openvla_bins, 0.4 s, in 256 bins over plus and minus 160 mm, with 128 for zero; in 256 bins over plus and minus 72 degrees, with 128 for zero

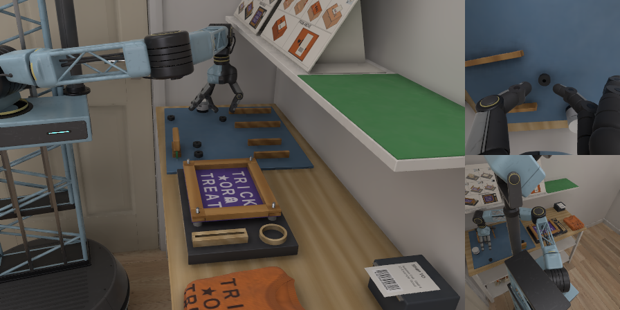R -35 -187 1607, 3 89 46, -100 -1 8, 41, tips 0 -34 176, 30 122 160, 0 31 178, -30 122 159. Base. Camera 621, 4 -89 -45

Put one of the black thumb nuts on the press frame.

127 142 135 127 125 133 69 128 128 128 128 128 128 128 128 128 128 128 128 128 128 128
